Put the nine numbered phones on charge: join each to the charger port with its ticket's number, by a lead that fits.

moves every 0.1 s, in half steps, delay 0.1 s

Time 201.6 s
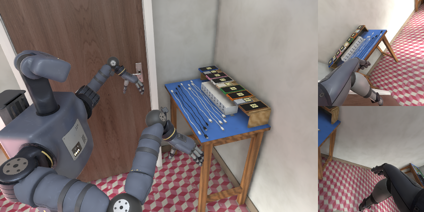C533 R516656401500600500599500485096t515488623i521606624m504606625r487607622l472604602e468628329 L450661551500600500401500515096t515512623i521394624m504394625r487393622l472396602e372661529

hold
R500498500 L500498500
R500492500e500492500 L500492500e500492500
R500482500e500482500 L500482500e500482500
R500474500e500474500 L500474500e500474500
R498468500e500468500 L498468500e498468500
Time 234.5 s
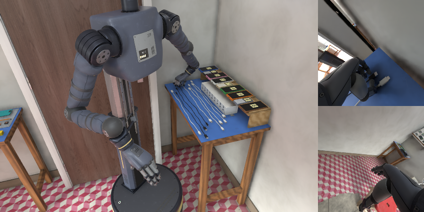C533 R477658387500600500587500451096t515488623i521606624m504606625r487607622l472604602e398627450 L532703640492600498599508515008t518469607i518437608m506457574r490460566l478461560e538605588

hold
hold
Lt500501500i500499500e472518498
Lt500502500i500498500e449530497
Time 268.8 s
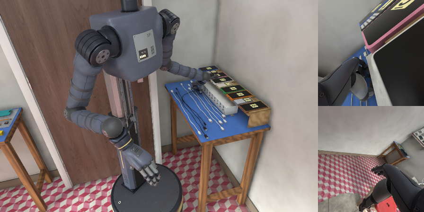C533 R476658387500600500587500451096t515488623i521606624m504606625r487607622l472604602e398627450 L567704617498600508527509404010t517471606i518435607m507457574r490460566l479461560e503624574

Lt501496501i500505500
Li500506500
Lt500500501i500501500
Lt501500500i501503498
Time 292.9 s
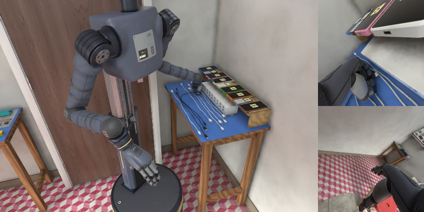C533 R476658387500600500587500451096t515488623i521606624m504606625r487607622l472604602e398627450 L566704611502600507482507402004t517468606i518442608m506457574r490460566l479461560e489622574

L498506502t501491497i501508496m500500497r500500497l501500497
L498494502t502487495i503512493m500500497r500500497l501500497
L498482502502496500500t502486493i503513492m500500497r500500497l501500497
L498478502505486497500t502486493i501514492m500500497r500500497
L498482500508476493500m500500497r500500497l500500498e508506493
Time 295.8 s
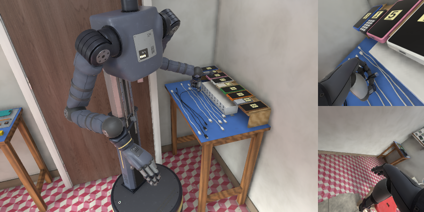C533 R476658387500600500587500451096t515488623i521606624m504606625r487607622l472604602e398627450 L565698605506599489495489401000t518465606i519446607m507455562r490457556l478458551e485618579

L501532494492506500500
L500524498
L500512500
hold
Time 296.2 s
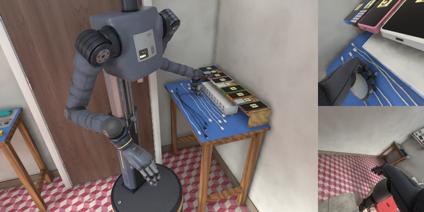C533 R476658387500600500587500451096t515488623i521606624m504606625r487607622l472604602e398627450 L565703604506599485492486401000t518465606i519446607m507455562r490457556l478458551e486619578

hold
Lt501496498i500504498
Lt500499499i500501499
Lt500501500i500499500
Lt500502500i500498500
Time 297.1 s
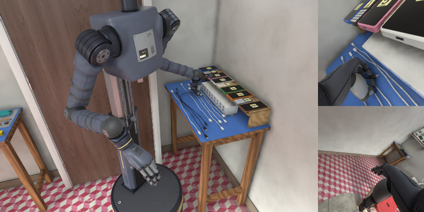C533 R476658387500600500587500451096t515488623i521606624m504606625r487607622l472604602e398627450 L565703604506599485493486401006t518469606i519442607m507455563r490457556l478458551e486619578

Li499495501m500502507r500502507l501502506
Lt500499500m500500506r500500504l500500503
Lm500500505r500500504l500500503
L500500502r500500502l500500502
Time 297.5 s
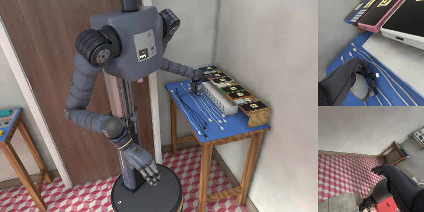C533 R476658387500600500587500451096t515488623i521606624m504606625r487607622l472604602e398627450 L565703604506599485493486401011t518471606i518435608m507457572r490459563l478460557e486619578

L501500504r500500502
L500500508
L502500511r500501501l501500501
L501500513r500501501
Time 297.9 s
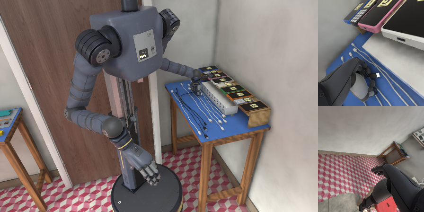C533 R476658387500600500587500451096t515488623i521606624m504606625r487607622l472604602e398627450 L565703605506599485493486401011t518471606i518435608m507457574r490459565l478460558e486618578

L502498511502500500500r500501501
L501490506512504503500l500501501
L498484502521506505500
L481474494530508505500
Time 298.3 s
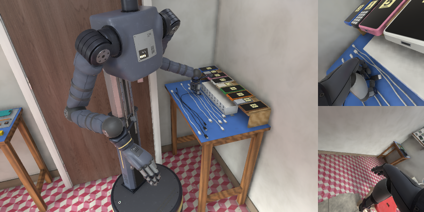C533 R476658387500600500587500451096t515488623i521606624m504606625r487607622l472604602e398627450 L565703607505599489492489401010t518471606i518435608m507457574r490460566l479460559e487618579

L466466486532510505500e467486503
L472472490521508505500e475484511
L487488495e490492508
L498498500502500500500e498498502
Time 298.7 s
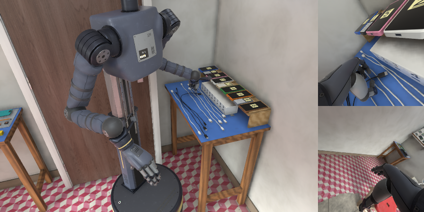C533 R476658387500600500587500451096t515488623i521606624m504606625r487607622l472604602e398627450 L560697606501600508485508401010t518471606i518435608m507457574r490460566l478461560e482616579

hold
hold
hold
L515510499502508498500i500501500
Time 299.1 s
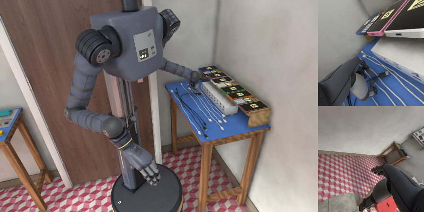C533 R477658387500600500587500451096t515488623i521606624m504606625r487607622l472604602e398627450 L560696606501600509485509401010t518471606i518435608m507457574r490460566l478461560e482616579

L529518500504516499500t500496499i500504499r500500499l500500499
L533524501504518499500t500499500i500501500r500499500l501500500
L528524502504514499500t500496498i500504498m500500499r500500499l501500499
L516522500502508498500t500501500i500499500m499500500r500500501l501500500
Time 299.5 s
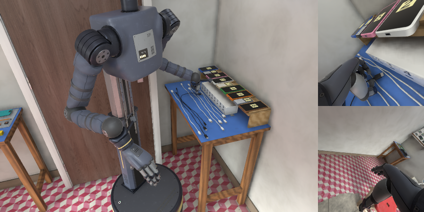C533 R476658387500600500587500451096t515488623i521606624m504606625r487607622l472604602e398627450 L565700606503599511476512404007t518469606i518437608m507457574r490460566l479461559e486618579

L508516500
L503508505m500500501l500500501
L503504507t500500501
L501506504
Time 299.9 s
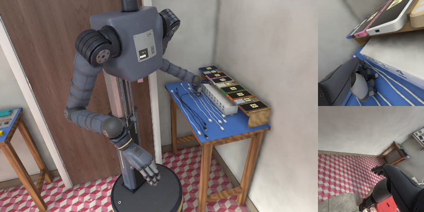C533 R476658387500600500587500451096t515488623i521606624m504606625r487607622l472604602e398627450 L567703607504599512474513404008t518470606i518437608m506457574r490460566l479461560e488619579

L500508502
L500508500
hold
hold
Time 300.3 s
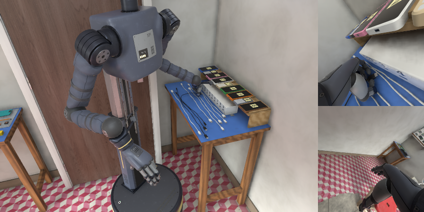C533 R476658387500600500587500451096t515488623i521606624m504606625r487607622l472604602e398627450 L567704607504599512474513404007t517469606i518436608m506457574r490460566l479461560e488619579

hold
Lt500495500i500505500
hold
Li501505500
Lt501498500i500501500
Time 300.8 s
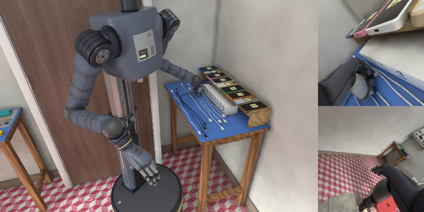C533 R476658387500600500587500451096t515488623i521606624m504606625r487607622l472604602e398627450 L567704607504599512473512404004t517467606i518440608m506457574r490460566l479461560e488619579

Lt501498498i501504498m500500499r500500499l500500499
Lt501493497i501508496m500500497r500500497l500500497
Lt502489495i502511494l501500497
Lm500500497r500500497
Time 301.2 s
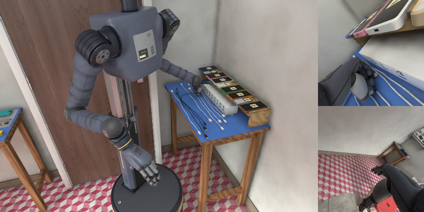C533 R476658387500600500587500451096t515488623i521606624m504606625r487607622l472604602e398627450 L567704607504599512473512404003t517467606i518441608m506457572r490460564l479461558e488619579

Lm500500497r500500497l501499497
Lm500500497r500500497
Li502511494m500500497r500500497l500500498
Lm500500497r500500497l500500498
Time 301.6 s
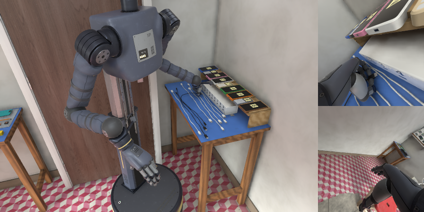C533 R476658387500600500587500451096t515488623i521606624m504606625r487607622l472604602e398627450 L567704607504599512473512404003t517466606i518441608m507457568r491460560l479460554e488619579

hold
L497496503t503483491i504517490m500500497r500499498l500499498
L497482503t504475484i506523483m500499498
L497476503502490498500t504474483i506524482m500499498r499499499
L498476502503476495500r499499499l500499499e503508488
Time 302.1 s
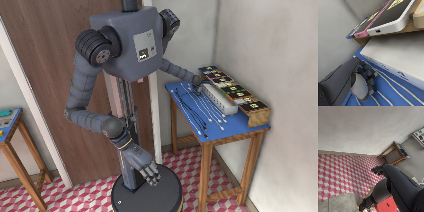C533 R476658387500600500587500451096t515488623i521606624m504606625r487607622l472604602e398627450 L567702607504599512474512404003t518467607i518442608m507456565r491459558l479460552e487618579

L495484503506466493500m500499499e511518480
L496490509506462493500i506525480m500499499r500499499
L493496513506462493500t502481489r500499499
L493498515506464493500
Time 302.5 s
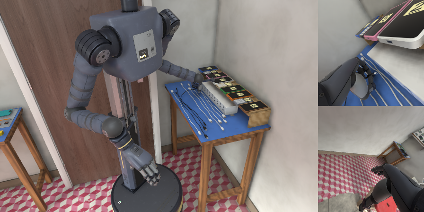C533 R476658387500600500587500451096t515488623i521606624m504606625r487607622l472604602e398627450 L566699609505599516495516401000t519460603i518443608m507455563r490458557l478459552e489621576

L490498518506466493500t502481487i505522483r500499499
L491498523505472495500
L493500521505482497500
L504500519502492498500
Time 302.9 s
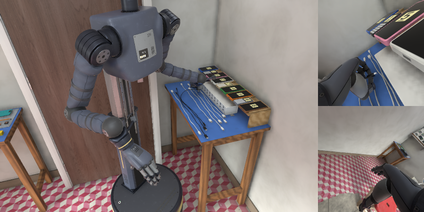C533 R476658387500600500587500451096t515488623i521606624m504606625r487607622l472604602e398627449 L564698613505598521522520404000t518460604i519443608m507455563r490457556l478459551e493625571

L507502514
L508500508t503480486
L503500505
hold
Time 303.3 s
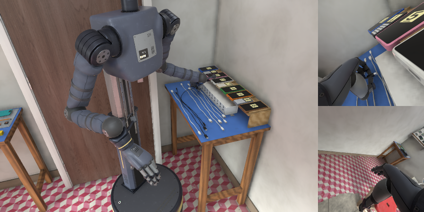C533 R476658387500600500587500451096t515488623i521606624m504606625r487607622l472604602e398627449 L565698616505597522524520405000t518460604i519443608m507455563r490457556l478459551e495625571

hold
hold
hold
L502504490
L504506480498504500500t503483489i504519487l500499499
